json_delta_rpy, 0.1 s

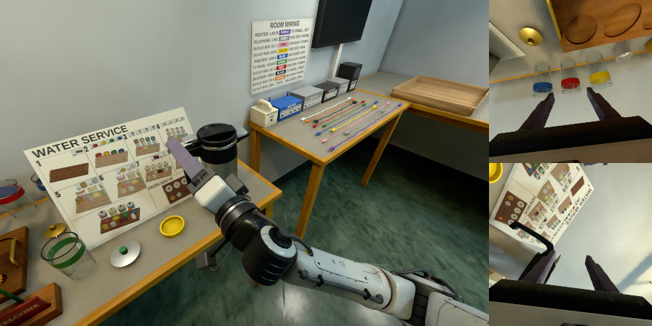R 527 15 292, 91 41 10, -27 39 88, 76. L 666 530 154, 79 29 -53, -35 94 0, 82. Base. Head -14 38. Camera 154 -21 547, 77 -19 -61, -24 -97 0

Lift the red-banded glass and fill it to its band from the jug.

{"right": {"position": {"x": 4.5, "y": -3.1, "z": -9.7}, "rotation": {"roll": 2.5, "pitch": 2.2, "yaw": -2.7}}}
